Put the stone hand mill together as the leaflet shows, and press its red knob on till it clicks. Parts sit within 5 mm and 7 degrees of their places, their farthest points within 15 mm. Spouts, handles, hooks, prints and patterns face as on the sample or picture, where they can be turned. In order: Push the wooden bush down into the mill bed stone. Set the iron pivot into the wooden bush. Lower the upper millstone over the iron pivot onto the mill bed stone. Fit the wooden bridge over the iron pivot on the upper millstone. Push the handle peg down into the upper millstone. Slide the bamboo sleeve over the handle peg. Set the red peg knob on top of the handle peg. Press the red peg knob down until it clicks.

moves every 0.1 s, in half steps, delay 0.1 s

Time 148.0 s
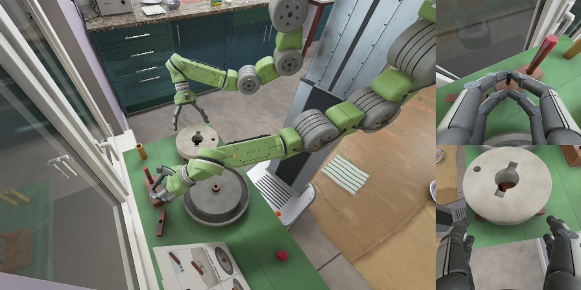C549 R471652414520582446406500466126t518426647i518574647m482574647r482426647e535612441 L452651329429571501501500600004t518511647i518491647m482495646r482506646e570597349

Lt500469480i500544467m500538469r500461470
L503496500
L503486500m500537471
L503474500
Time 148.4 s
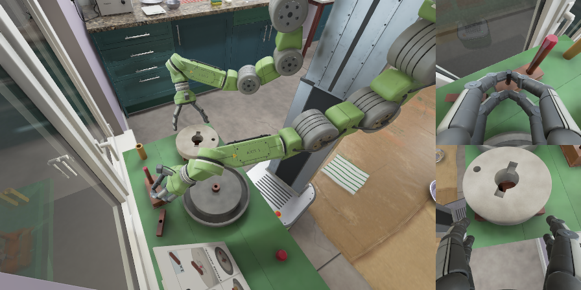C549 R471652414520582446406500466126t518426647i518574647m482574647r482426647e535612441 L452650329429571501501500600002t518509646i518491647m482496645r482505645e570597349

L506458501
L511448501
L534446504500506500500
L557448509500512500500e545512503
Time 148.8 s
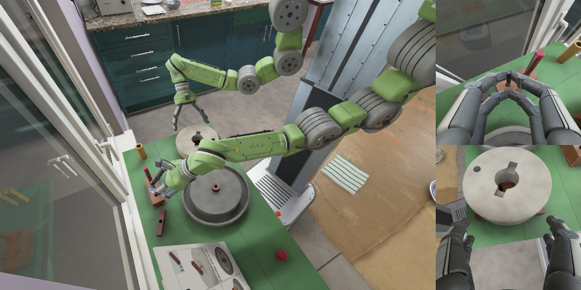C549 R471652414520582446406500466126t518426647i518574647m482574647r482426647e535612441 L453642329429570501502500600002t518509646i518491647m482496645r482505645e572595350

L577452512500518500500e559518505
L590458512500520500500
L598470513500524500500
L601480510500526500500
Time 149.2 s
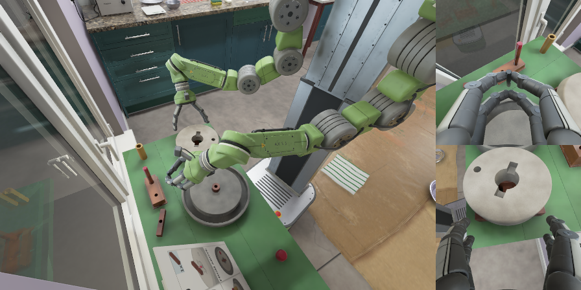C549 R471652414520582446406500466126t518426647i518574647m482574647r482426647e535612441 L473632332430570511517501599002t518509646i518491647m482496645r482505645e588599351

L602490508502530499500
L600498502502534499500
L590500496503536500500
L580502489503536500500
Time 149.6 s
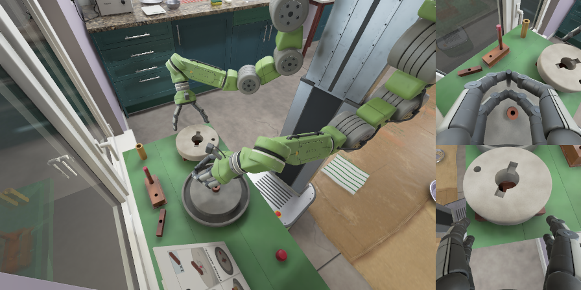C549 R471652414520582446406500466126t518426647i518574647m482574647r482426647e535612441 L491630334433570525536501593002t518509646i518491647m482496645r482505645e599601352

L563504484500532500500
L547506482500528500500
L527512486502520499500
L514516492
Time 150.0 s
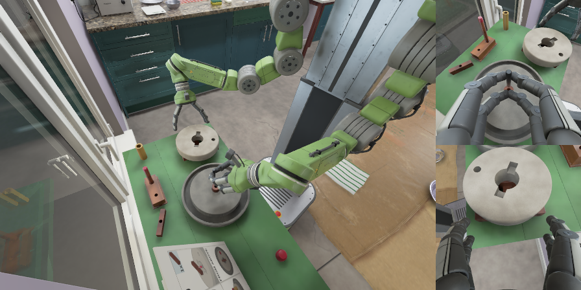C549 R471652413520582446406500466126t518426647i518574647m482574647r482426647e535612441 L503631331440570539555501584002t518509646i518491647m482496645r482505645e603600351

L506512498
hold
hold
L503500500
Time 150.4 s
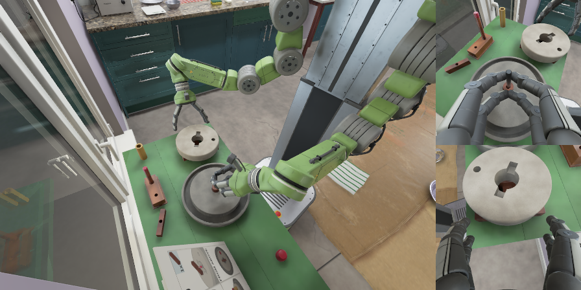C549 R471652413520582446406500466126t518426647i518574647m482574647r482426647e535612441 L503634330441570541557500582002t518509646i518491647m482496645r482505645e602601350

hold
hold
hold
L503500500498500501500
L504504499498500504500
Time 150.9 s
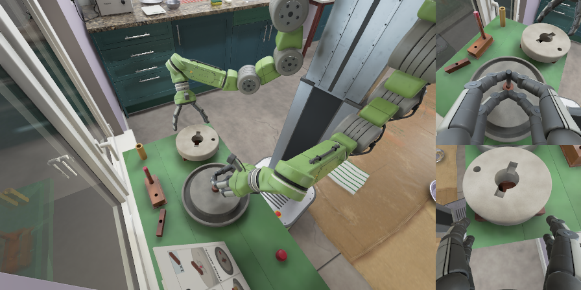C549 R471652413520582446406500466126t518426647i518574647m482574647r482426647e535612441 L503634330441570540557500582002t518509646i518491647m482496645r482505645e603601350

L504508499498500504500
L503510500
L503512500
L503514500
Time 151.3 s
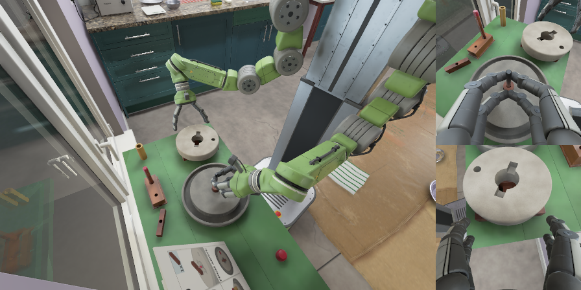C549 R471652414520582446406500466126t518426647i518574647m482574647r482426647e535612441 L504636330440569540557502582002t518509646i518491647m482496645r482505645e603602350

L502516499
L503518500
L503518500
L503516500
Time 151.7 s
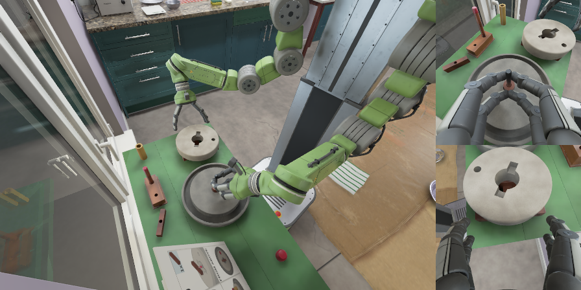C549 R471652414520582446406500466126t518426647i518574647m482574647r482426647e535612441 L504638330439569540557502582002t519509646i518491647m482496645r482505645e604603350

L503512500
hold
Lt500471482
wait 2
L503516500
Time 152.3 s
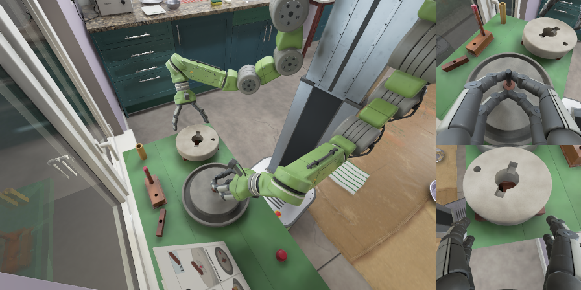C549 R471652414520582446406500466126t518426647i518574647m482574647r482426647e535612441 L503640330439569540557502582002t519509646i518491647m482496645r482505645e604603350

L503524500
L506532501
L506536501
L506538501
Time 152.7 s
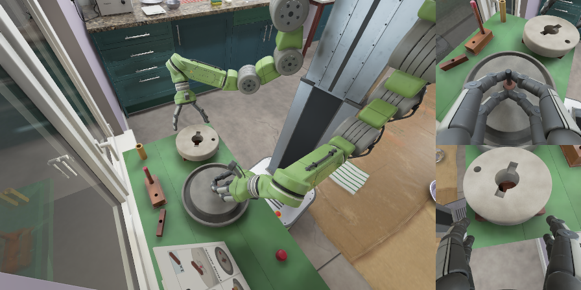C549 R471652414520582446406500466126t518426647i518574647m482574647r482426647e535612441 L504643330439569540557502582002t519509646i518491647m482496645r482505645e604605350

L504532499
L504522499
hold
L504514502
